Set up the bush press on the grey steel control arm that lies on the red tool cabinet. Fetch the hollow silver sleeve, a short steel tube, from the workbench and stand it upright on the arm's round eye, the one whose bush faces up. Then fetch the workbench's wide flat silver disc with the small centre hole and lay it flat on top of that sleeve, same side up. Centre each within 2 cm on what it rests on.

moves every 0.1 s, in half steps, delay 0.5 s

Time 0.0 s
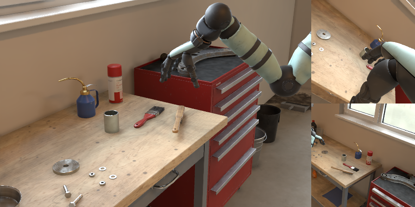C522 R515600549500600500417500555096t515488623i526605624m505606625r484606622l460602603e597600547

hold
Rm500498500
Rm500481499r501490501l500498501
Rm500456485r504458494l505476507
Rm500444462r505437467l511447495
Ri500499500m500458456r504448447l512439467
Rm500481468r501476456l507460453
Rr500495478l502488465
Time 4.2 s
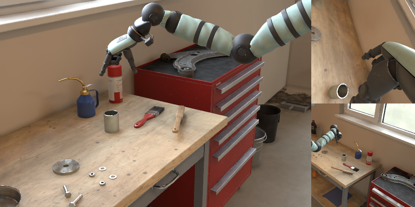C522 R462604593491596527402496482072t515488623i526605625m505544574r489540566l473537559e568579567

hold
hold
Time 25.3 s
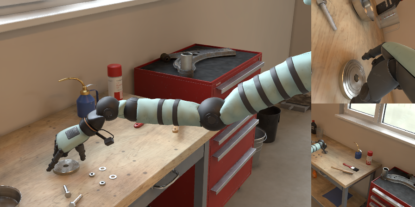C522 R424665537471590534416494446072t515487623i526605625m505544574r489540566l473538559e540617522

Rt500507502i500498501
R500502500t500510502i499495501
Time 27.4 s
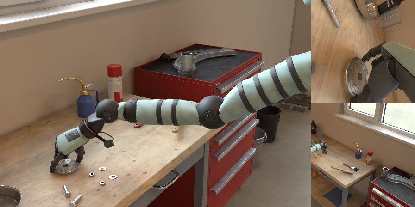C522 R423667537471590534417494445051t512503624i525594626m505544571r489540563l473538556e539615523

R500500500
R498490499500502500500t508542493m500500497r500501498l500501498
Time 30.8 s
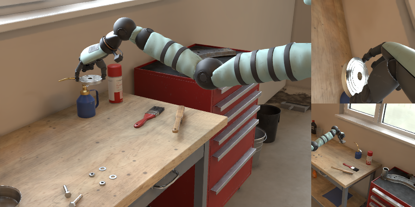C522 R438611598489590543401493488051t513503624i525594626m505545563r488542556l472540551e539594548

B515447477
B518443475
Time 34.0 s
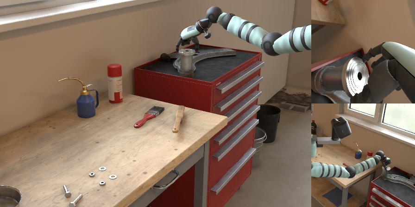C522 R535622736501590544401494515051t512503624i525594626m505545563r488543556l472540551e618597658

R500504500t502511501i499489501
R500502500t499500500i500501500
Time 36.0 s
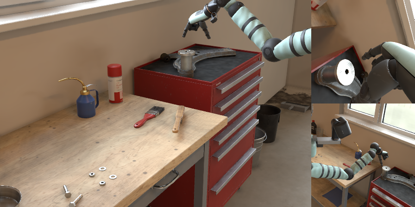C522 R545601726507589544405493530072t515487623i526605625m505544574r489540566l473538559e618602655

hold
hold
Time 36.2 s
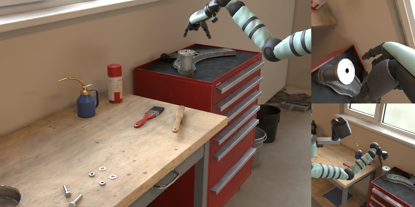C522 R545601725507589544405493530072t515487623i526605625m505544574r489540566l473538559e618602655

hold
hold
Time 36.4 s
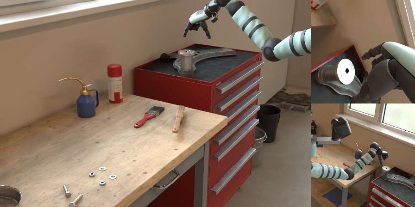C522 R545601726508590544405493530072t515487623i526605625m505544574r489540566l473538559e618602655

hold
hold
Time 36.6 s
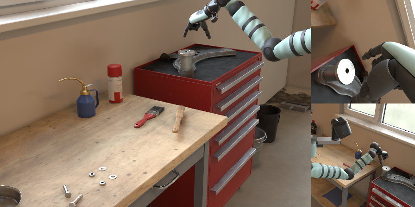C522 R545601726508590544405493530072t515487623i526605625m505544574r489540566l473538559e618602655

hold
hold
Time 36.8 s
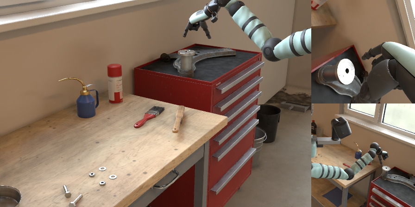C522 R545601726508590544405493530072t515487623i526605625m505544574r489540566l473538559e618602655

hold
hold
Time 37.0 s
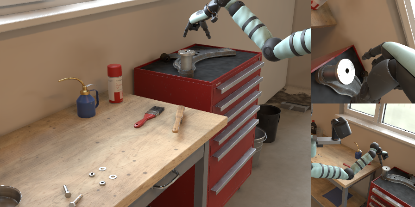C522 R545601726508590544405493530072t515487623i526605625m505544574r489540566l473538559e618602655

done
